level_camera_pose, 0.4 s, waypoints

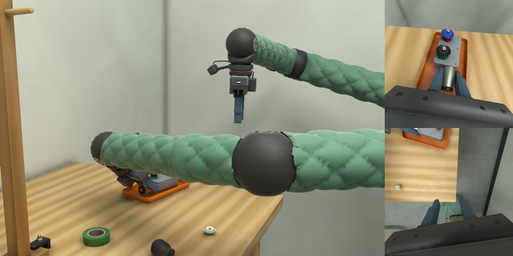R 137 249 1254, 0 100 -2, 20 2 98, 44. L -118 450 1221, 45 69 56, 77 0 -63, 26. Camera 478, 0 22 98, 100 -1 0
R534562564500600498520502598044 L470612555545569556577500437026

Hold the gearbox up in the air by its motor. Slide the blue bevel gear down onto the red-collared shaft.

L471614555545569556578500437042
